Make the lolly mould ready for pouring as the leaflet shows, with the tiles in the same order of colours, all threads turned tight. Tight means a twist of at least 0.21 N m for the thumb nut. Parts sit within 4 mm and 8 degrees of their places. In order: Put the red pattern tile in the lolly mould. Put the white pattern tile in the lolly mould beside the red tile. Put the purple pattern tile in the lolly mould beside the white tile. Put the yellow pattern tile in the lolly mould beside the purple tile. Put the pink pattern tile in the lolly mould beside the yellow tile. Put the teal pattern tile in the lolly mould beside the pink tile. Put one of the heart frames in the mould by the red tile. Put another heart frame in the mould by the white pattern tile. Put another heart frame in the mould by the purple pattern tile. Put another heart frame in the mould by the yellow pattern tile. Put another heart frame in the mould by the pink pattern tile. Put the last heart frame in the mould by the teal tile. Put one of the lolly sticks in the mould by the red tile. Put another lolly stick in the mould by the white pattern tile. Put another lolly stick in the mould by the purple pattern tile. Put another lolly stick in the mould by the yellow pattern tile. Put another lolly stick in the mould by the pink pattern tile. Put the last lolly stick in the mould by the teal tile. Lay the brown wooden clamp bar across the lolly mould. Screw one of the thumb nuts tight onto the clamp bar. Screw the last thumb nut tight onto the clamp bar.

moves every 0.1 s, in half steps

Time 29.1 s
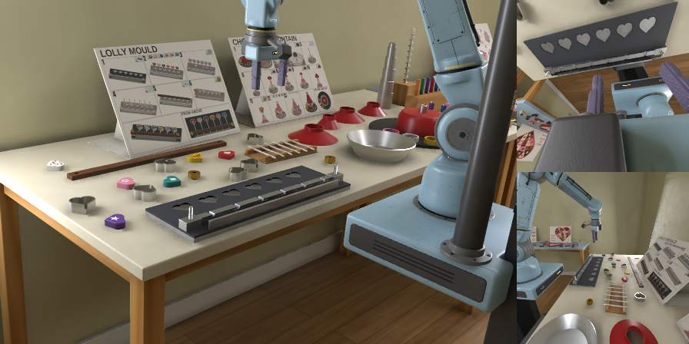C520 R505570575500600500570500571072e576482556

hold
B500501504
B500505515
B500510529
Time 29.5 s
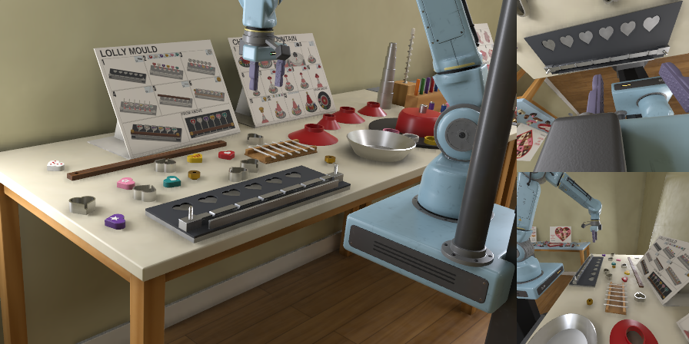C520 R504570572500600500569500573072e575482555

B500515544
B501519555
B502522563
B503523569
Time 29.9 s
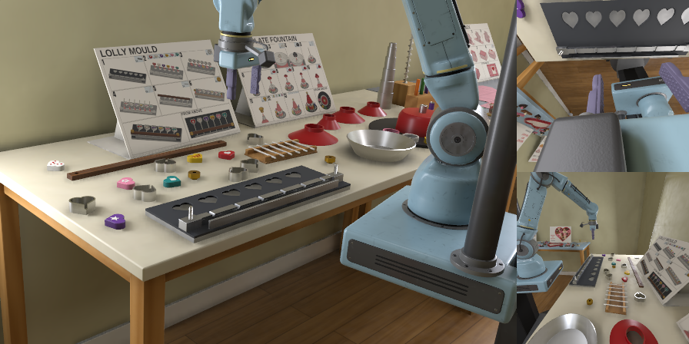C520 R493571547500600500556500583072e566482541

B505524573
B506523570
B506522568
B503511561
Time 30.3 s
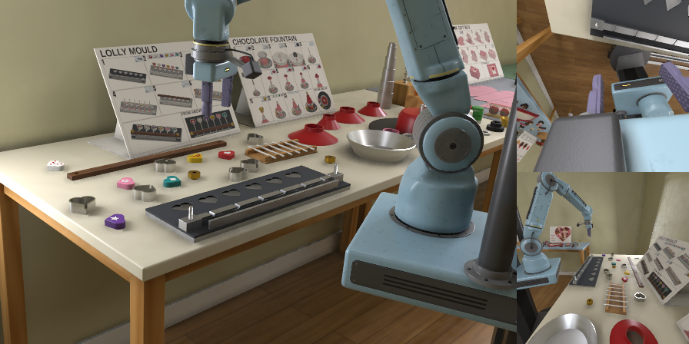C520 R483571512500600500537500593072e555482522

B501502551
B500498537
B499499523
B499500510
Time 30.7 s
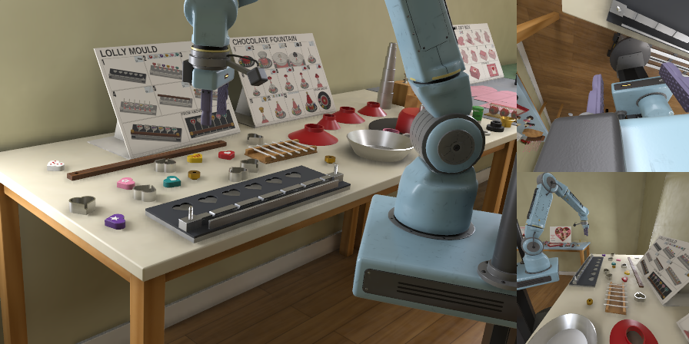C520 R484571496500600500525500597072e554482515

hold
hold
hold
hold
hold
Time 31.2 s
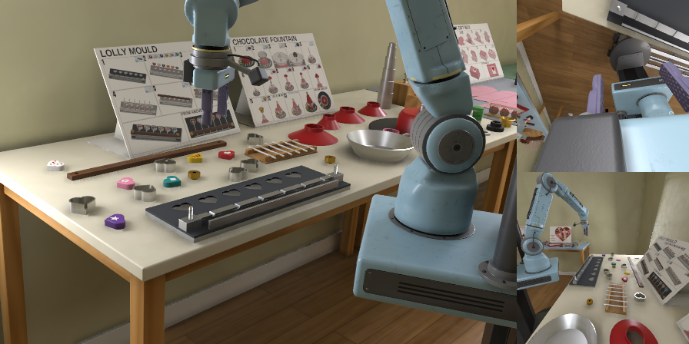C520 R484570496500600500525500597072e555482515

R501504512500500500478
R502510530
R503520559
R505528581
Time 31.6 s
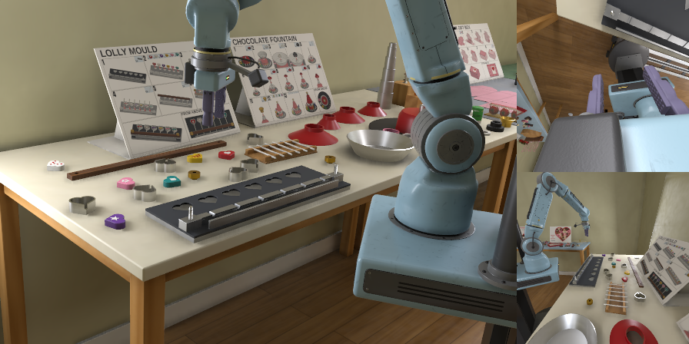C520 R484572501500600500525500597052e555482517

R504534603
R505538615
R506540622
R506540620
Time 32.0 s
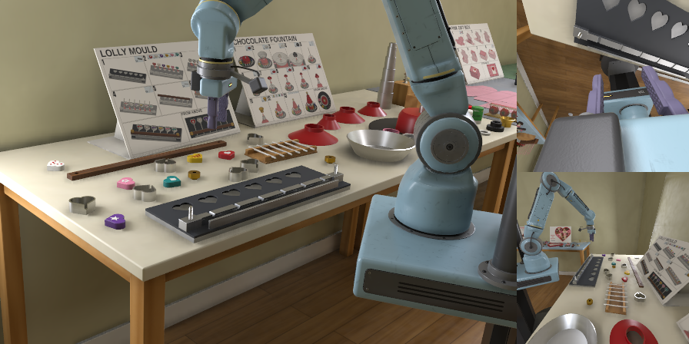C520 R485581527500600500525500597050e552483526

R506540620500502500500
R506542622
R506540622
R506538620
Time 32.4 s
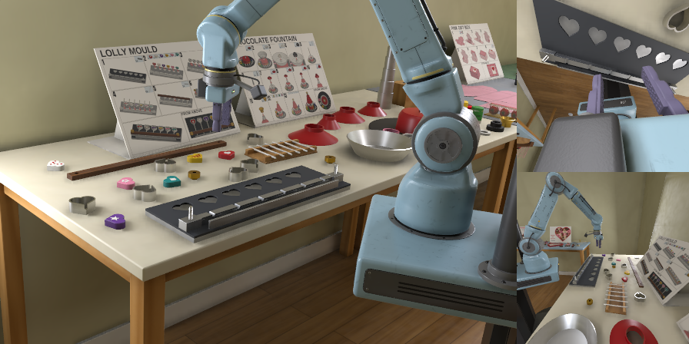C520 R486589551500600500526500597050e547488537

R506540623
R506540622
R506542622
R506542623
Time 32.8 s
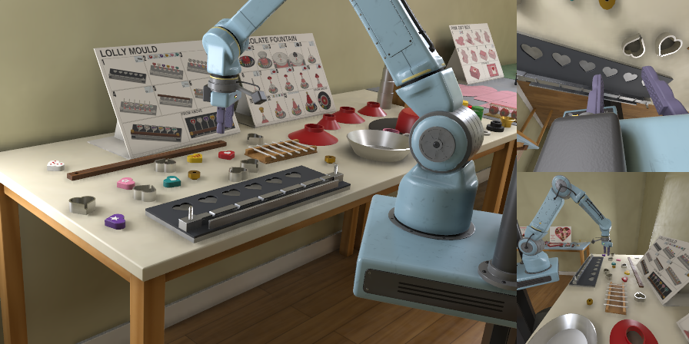C520 R487598577500600500526500597050e543496552

R504540621
R504540619
R506544620
R506546618
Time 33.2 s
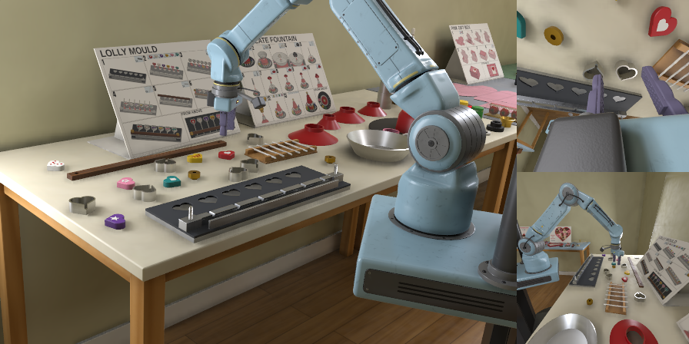C520 R487607604500600500526500597050e539508569

R504546599
R502544573
R501536544
R501528522
